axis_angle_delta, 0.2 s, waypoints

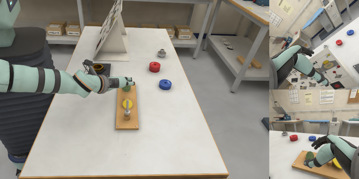R 472 -403 64, 36 66 -66, 92 -35 14, 47, tips 13 10 105, 20 69 106, 5 69 105. L 460 -83 333, 0 0 -100, -100 0 0, 81, tips 13 10 103, 18 -89 104, 3 -90 105. Base. Camera 322 -979 525, 26 72 -64, 95 -29 5

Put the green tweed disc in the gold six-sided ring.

right position: 0.6 -1.3 -1.3; rotation: 0.76 -0.33 -0.56 4.4; gripper: 4.7; thumb: 0.0 0.0 0.0; index: 0.0 0.1 0.0; middle: 0.0 0.0 0.0
left position: 0.0 0.0 0.0
base: 0.0 0.0 0.0
